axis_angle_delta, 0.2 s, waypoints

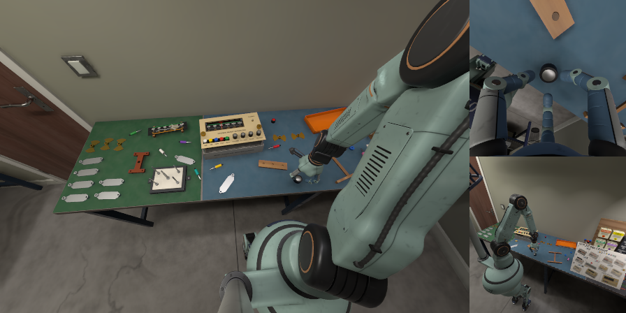R 286 -119 53, -1 1 -100, 20 -98 -1, 46, tips 0 -32 146, 27 15 146, -27 16 146. Base. Head -5 60. Camera 35 204 713, 50 -4 -87, -9 -100 0

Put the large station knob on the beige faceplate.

position: 0.1 -0.2 -1.8; gripper: 3.3; thumb: 0.0 0.7 -0.2; index: -0.9 -0.5 -0.3; middle: 0.9 -0.5 -0.3
head: -0.2 -0.2
